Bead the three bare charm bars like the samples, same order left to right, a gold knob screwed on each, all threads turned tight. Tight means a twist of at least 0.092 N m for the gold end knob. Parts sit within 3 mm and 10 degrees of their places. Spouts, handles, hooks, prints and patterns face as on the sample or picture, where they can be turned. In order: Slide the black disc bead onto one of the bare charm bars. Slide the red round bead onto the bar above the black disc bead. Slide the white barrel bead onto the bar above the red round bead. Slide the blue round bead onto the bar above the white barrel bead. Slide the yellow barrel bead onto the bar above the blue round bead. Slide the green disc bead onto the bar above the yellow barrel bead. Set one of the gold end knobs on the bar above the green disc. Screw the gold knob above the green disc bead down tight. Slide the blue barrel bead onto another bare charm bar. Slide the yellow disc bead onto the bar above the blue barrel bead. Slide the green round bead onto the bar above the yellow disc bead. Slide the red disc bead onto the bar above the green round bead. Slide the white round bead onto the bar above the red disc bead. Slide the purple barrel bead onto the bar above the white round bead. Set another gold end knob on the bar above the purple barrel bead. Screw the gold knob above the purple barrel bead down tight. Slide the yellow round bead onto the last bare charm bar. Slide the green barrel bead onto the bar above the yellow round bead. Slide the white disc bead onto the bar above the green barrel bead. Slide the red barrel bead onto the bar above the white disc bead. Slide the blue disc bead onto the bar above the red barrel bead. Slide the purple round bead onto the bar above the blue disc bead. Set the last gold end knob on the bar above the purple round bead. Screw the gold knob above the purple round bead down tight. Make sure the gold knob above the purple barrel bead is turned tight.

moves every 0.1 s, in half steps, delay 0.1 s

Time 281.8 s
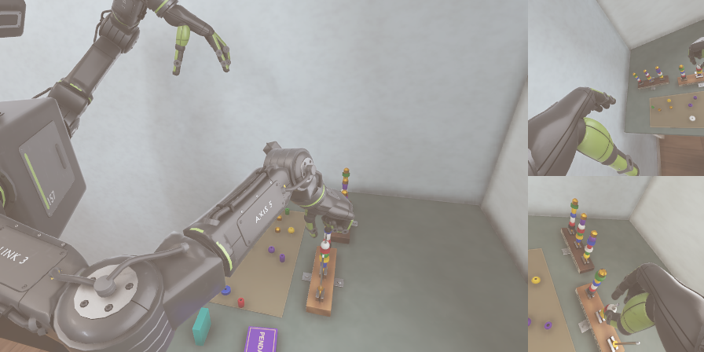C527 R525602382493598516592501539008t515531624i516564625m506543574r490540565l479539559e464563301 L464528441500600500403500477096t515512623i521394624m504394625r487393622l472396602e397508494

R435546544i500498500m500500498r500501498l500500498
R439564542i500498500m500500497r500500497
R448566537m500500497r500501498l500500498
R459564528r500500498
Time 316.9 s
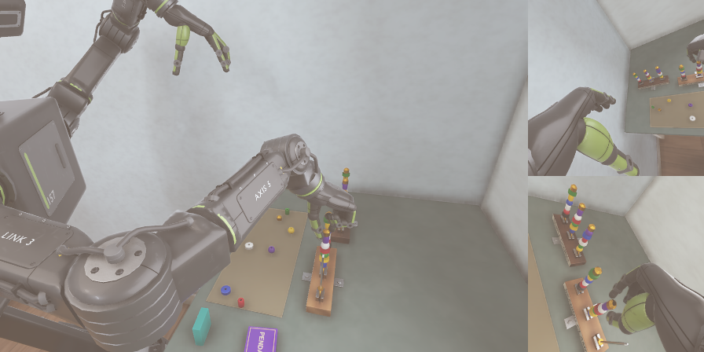C527 R530601378500600500592501540007t506532625i525563626m506544577r490541568l479540561e466559305 L464528442500600500403500477096t515512623i521394624m504394625r487393622l472396602e397508494

Rt497507499i502494499
Rt503507499i498494499
Rt505506499i496494498
Rt505503500i497496499
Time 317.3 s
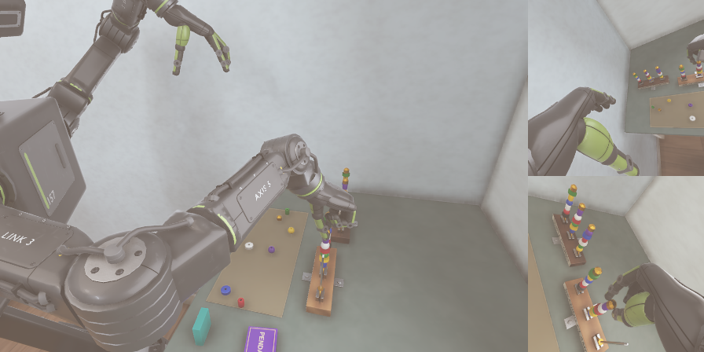C527 R530601378500600500592501540000t504539624i526556626m506544577r490541568l479540561e466559305 L464528442500600500403500477096t515512623i521394624m504394625r487393622l472396602e397508494

Ri497498499
Rt505501500
Rt506501499i496499499
Rt508500499i496499499
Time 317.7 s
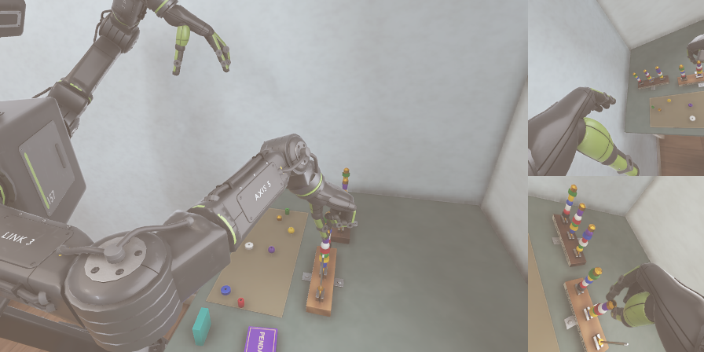C527 R530601378500600500592501540000t506538624i524558626m506544577r490541568l479540561e466559305 L464528442500600500403500477096t515512623i521394624m504394625r487393622l472396602e397508494

Rt509501499i495498499
R497498499t509502499i495497499
Ri495496499
Rt506504499i497496499
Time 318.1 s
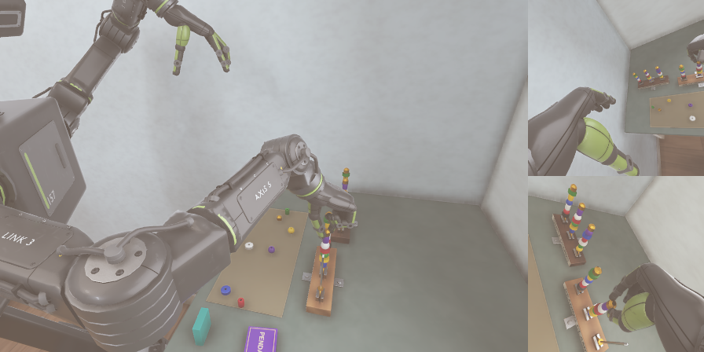C527 R530601378500600500592500540004t513534624i517561626m506544577r490541568l479540561e466559305 L464528442500600500403500477096t515512623i521394624m504394625r487393622l472396602e397508494

Rt503499500i498501500
Rt502496500i499504500
Rt501495500
Rt497497500i503503500
